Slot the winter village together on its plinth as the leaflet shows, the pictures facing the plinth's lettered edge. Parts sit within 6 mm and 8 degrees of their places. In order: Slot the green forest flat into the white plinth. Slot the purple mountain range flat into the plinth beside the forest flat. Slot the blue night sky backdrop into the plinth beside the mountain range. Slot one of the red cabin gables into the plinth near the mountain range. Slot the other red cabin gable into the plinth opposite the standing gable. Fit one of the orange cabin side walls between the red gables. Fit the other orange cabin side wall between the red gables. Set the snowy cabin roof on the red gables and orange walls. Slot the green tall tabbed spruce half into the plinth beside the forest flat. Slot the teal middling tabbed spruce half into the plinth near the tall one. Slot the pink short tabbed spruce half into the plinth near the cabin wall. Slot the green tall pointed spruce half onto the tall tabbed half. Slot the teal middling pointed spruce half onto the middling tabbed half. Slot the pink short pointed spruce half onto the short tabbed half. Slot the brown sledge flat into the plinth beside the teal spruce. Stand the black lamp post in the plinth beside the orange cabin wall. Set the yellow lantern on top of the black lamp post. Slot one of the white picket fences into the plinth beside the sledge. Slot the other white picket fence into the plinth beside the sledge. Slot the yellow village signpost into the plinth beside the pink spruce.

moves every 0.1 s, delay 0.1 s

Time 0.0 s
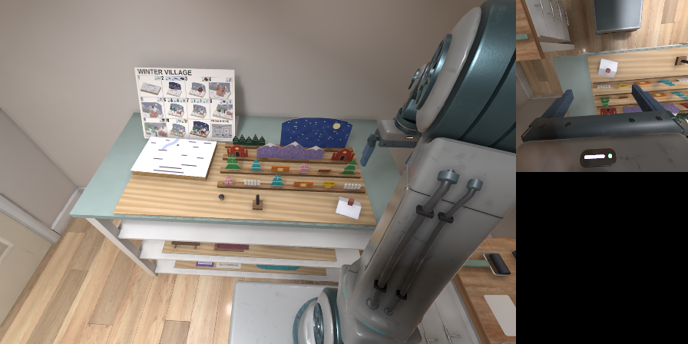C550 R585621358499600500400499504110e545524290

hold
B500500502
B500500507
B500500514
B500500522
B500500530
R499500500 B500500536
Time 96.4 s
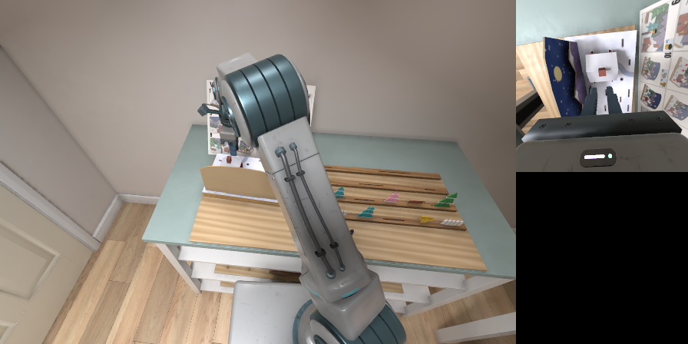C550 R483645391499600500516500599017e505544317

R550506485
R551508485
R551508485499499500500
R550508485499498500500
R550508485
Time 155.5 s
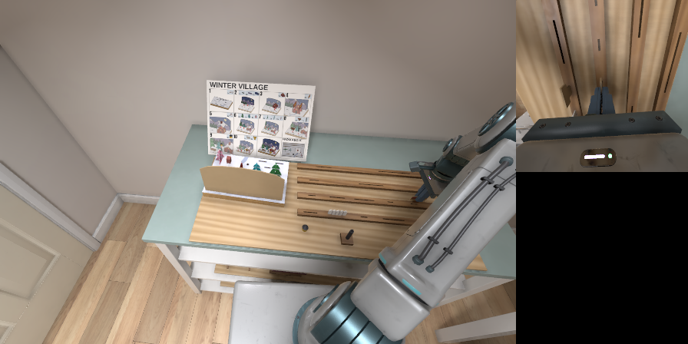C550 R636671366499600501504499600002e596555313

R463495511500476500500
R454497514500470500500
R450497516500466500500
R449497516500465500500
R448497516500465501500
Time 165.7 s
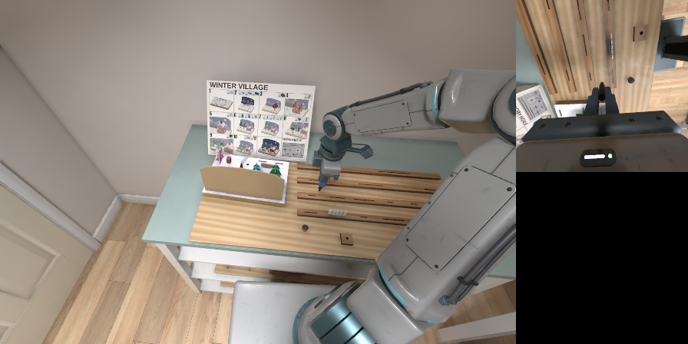C550 R546649368500600499488499401011e579539306

R467494545501501500500
R466496543
R463498542500501500500
R461499540501502500500e481523537
R459501538
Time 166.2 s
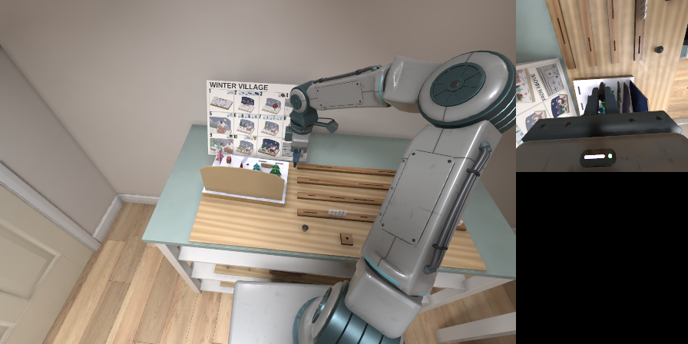C550 R526647391500600499486499401011e571550325

R457505534
R454509529
R452513523500501500500
R451518516
R454524511
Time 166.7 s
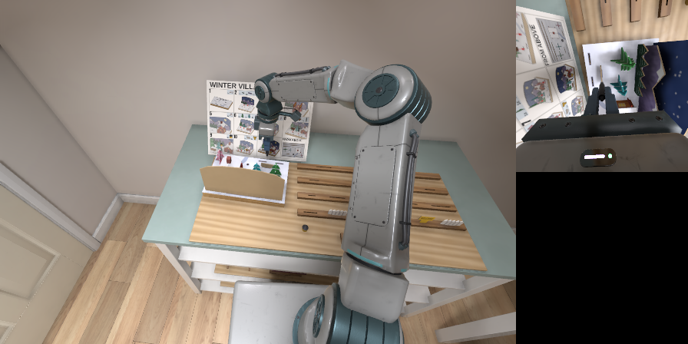C550 R502652405500600499485499401011e554562342

R460527509
R471526506501501500500
R484523504e490517510
R494515501
R499507500
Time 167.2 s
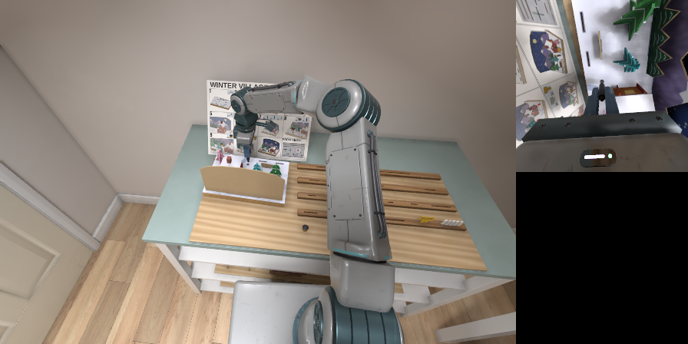C550 R489665408500600500484500401011e544572348

R500501500
hold
hold
R500501500500500501500
R500503500
R500505500
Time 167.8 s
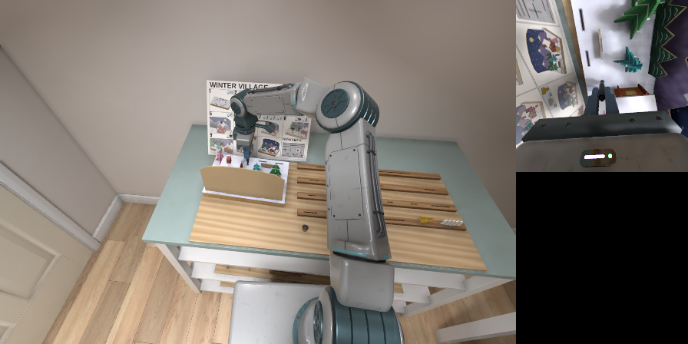C550 R489665408499600500484500401011e545573349

R500505500
R500505500
R500505500
R500507500
R500508500
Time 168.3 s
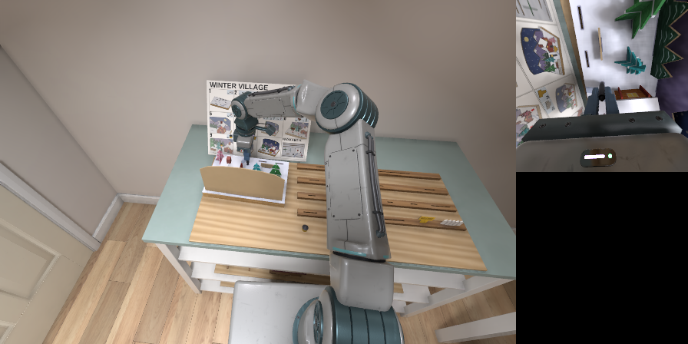C550 R489668408499600500484499401011e544574349

R500507500
R500504500
R500502500
hold
hold
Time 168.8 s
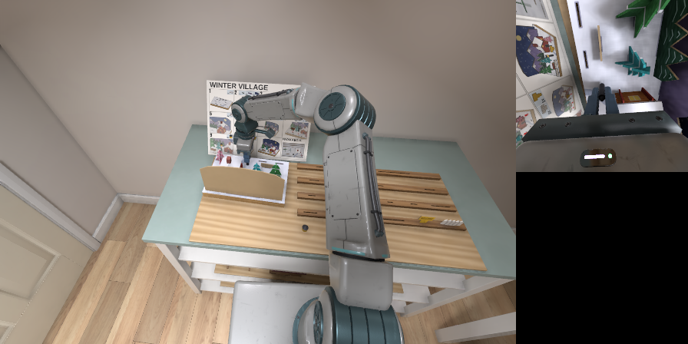C550 R488671408499600500484500401011e544575350

R500500500500500500512
hold
hold
hold
R501495500
R502485500
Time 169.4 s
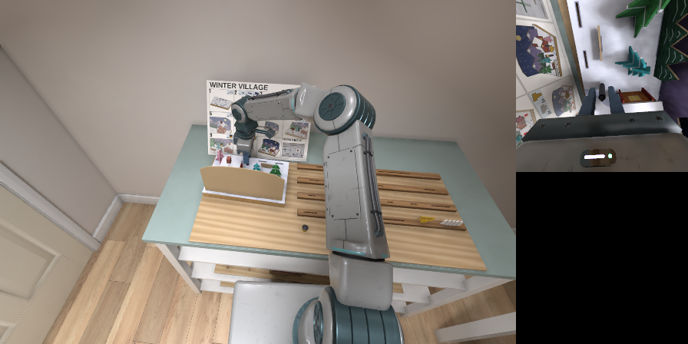C550 R488671408499600500484499401023e544575350

R505472497
R510462493
R518459487500499500514
R528463480
R536471474e531470474
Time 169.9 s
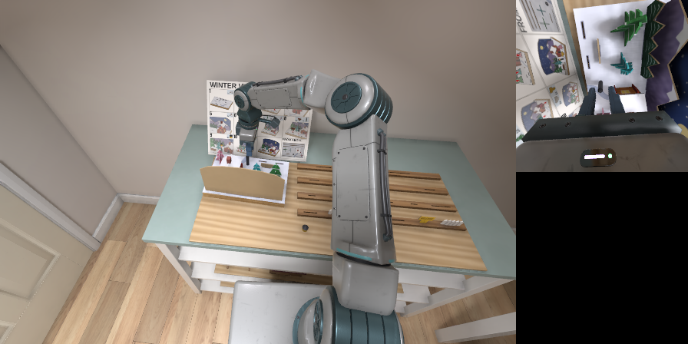C550 R494654404499600500485500401037e551561341

R541481471499499500500
R543490469499498500500
R543497467
R541502465500499500500
R539506463500499500500
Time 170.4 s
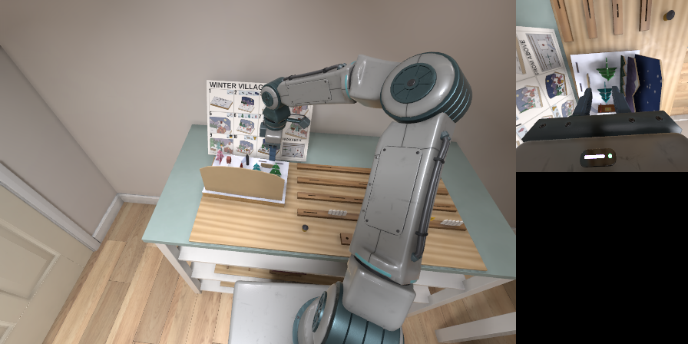C550 R516647388499600500486500401037e567547325

R536510460499499500500e521484470
R531514458499498500500e518487473
R525519457e512488476
R519524456e506490481
R514527456e502493486
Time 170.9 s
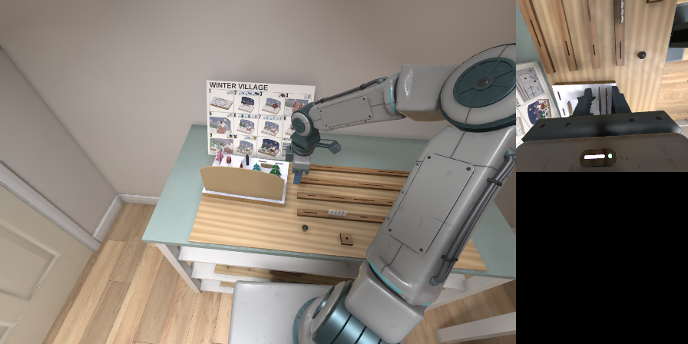C550 R533655366499600500489500401037e574540311

R511530456500499500500e499495492
R508530458
R506530461499499500500
R505526470
R503520481
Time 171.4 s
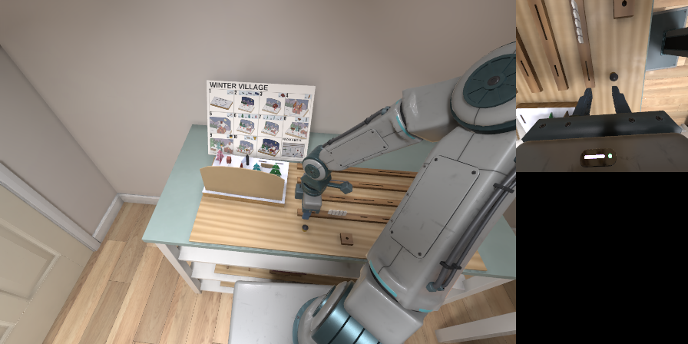C550 R538671345499600499490499400037e572539311

R502513490
hold
R500501499
hold
hold
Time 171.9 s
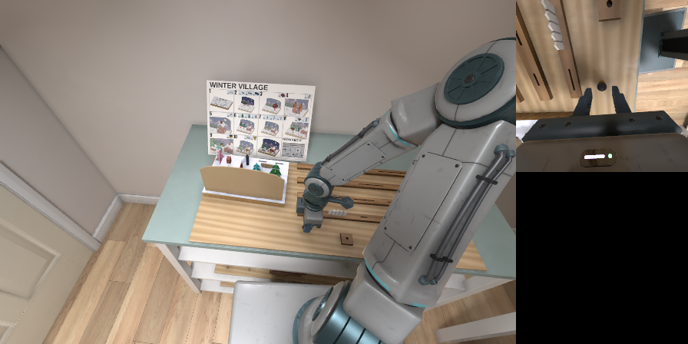C550 R539675341499600499490499401037e571539313

R500508501
R500516501
R500519500
R500516500
R500510500
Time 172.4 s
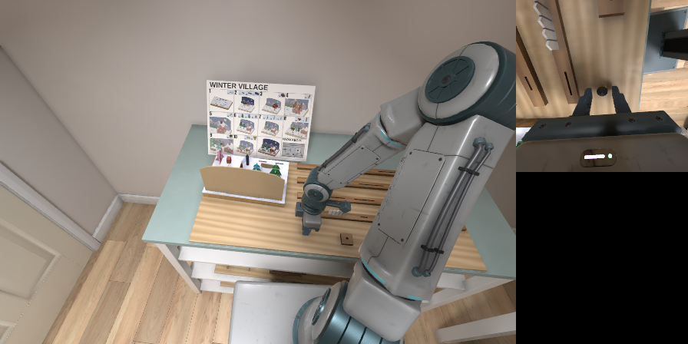C550 R539682341499600499490499400037e569543319

R501504500
R500501500
hold
R500500500
R500500500500499500463
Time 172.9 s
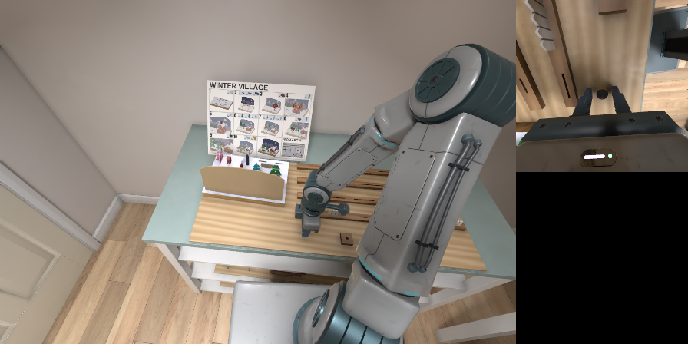C550 R539683341499600499490499401037e568544321

hold
R500500500
hold
R500498501
R499491506
R497482513501501499500
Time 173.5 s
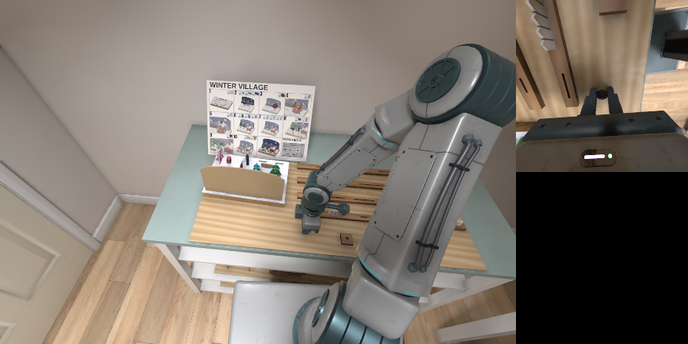C550 R539683341499600499491499400019e569543319

R495472522e512494484
R493466532500501500500e515495485
R492463537e512497489
R490462540
R488463541500501500500
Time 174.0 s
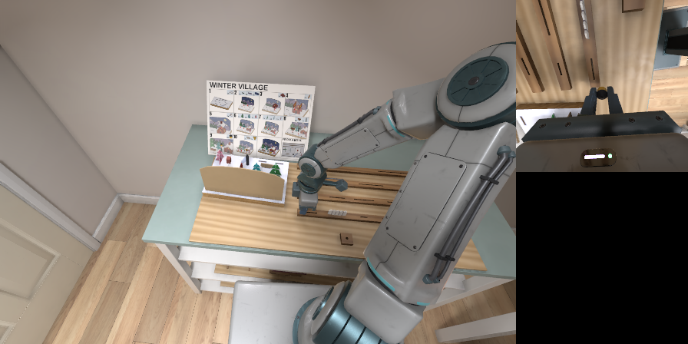C550 R535666356500600500490500401019e574541313

R487465542
R482469543500501500500
R477473544500501500500
R470479543500501500500
R466485542501502500500
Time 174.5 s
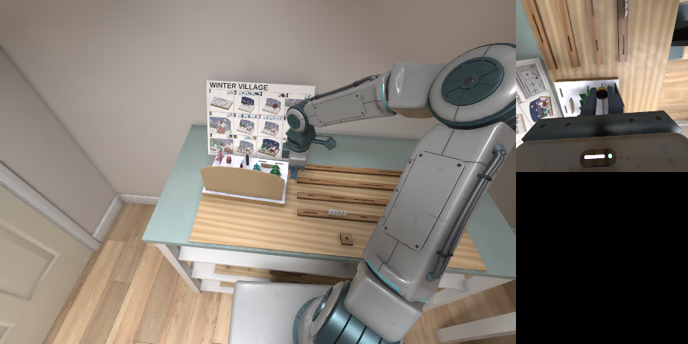C550 R525649379499600499488499401019e569545321

R461493539e479521532
R457499536
R455504534500501500500
R455508532500502500500
R457512529
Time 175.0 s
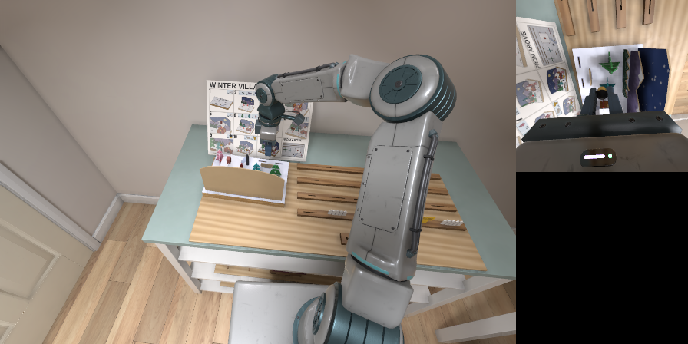C550 R503647398499600499486499401019e555557338

R462514525501501500500
R474515518
R486515510
R495509504
hold
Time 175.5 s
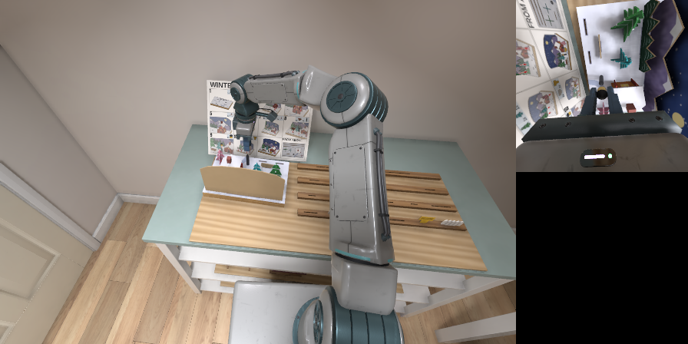C550 R489655407499600499484499401019e544567346

hold
R501500500
hold
hold
R500506500
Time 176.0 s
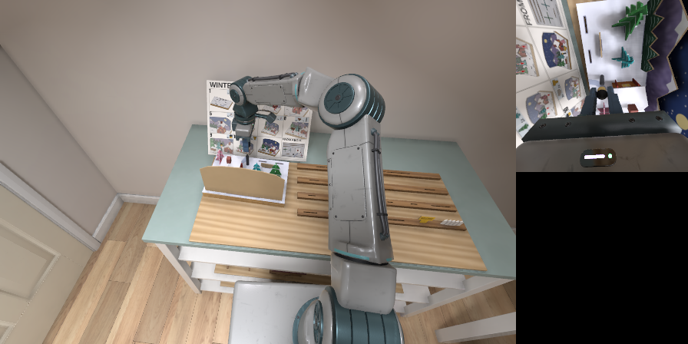C550 R489655408499600499484499401019e544567346

R500513500
R500516500
R500514500e503508504
R501509500
R501505500
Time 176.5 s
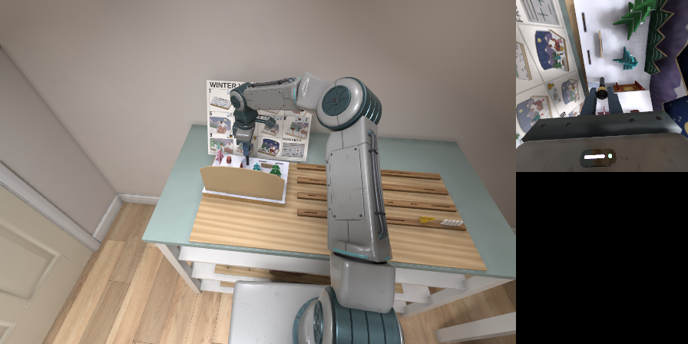C550 R489661408499600499484499401019e544571348

R500503500
R499504500
R500505500
R500505500
R500504500
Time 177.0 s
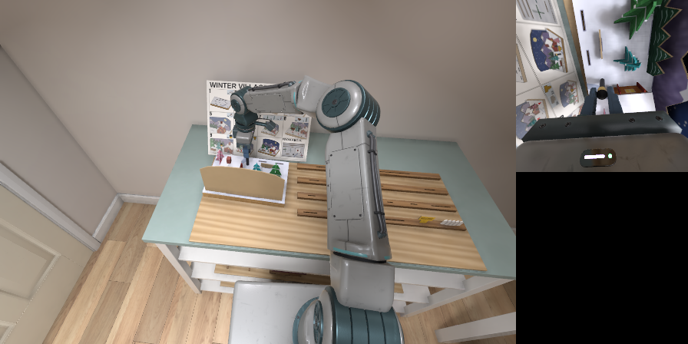C550 R489664408499600499484499401019e544572348

R500503500
hold
hold
R501501500500500500513
hold
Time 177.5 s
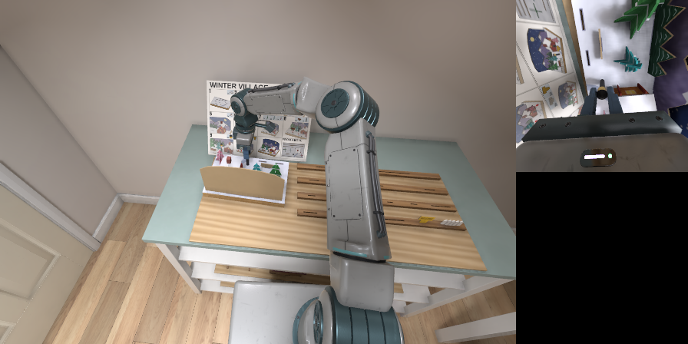C550 R489665408499600499484499401019e544572349

hold
hold
R500494500
R500484500
R504473498500500500483
